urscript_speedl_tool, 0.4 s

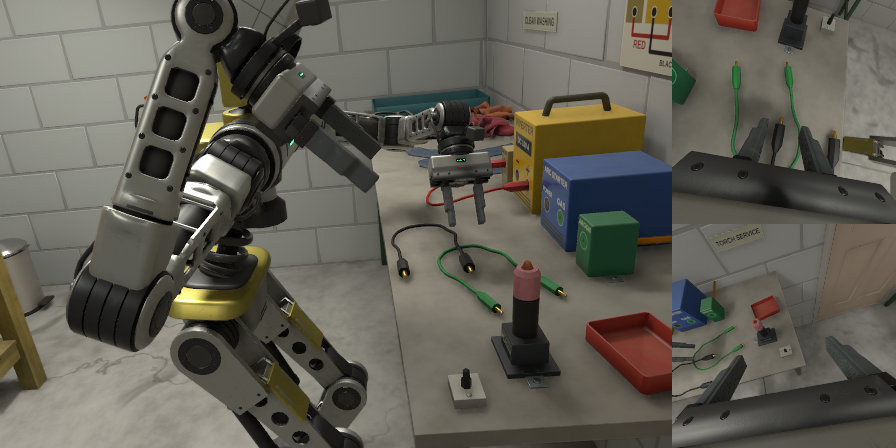R 17 149 544, 70 71 -7, -10 0 -100, 110. L 206 380 919, 0 79 -61, -100 -1 -1, 43. Base. Camera 480, -4 37 93, 100 10 0

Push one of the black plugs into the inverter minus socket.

speedl(in_tool([0.000, 0.000, 0.000, 0.00, 0.00, 0.00]), a=5) # right
rq_move(0) # right
speedl(in_tool([0.000, 0.002, 0.012, 0.00, -0.02, 0.04]), a=5) # left
rq_move(156) # left
set_base([0.000, 0.000, 0.000])
